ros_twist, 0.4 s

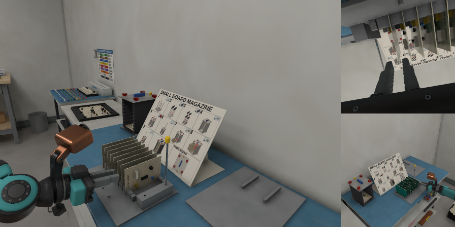R 526 -391 101, 97 -15 -17, 16 99 2, 18. Base. Camera 268 -824 463, 72 61 -32, 66 -75 4

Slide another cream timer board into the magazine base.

twist: {linear: {x: 0.038, y: -0.005, z: -0.016}, angular: {x: 0.00, y: 0.00, z: 0.00}}
gripper: {position: 0.018}
cmd_vel: {linear: {x: 0.000, y: 0.000}, angular: {z: 0.000}}
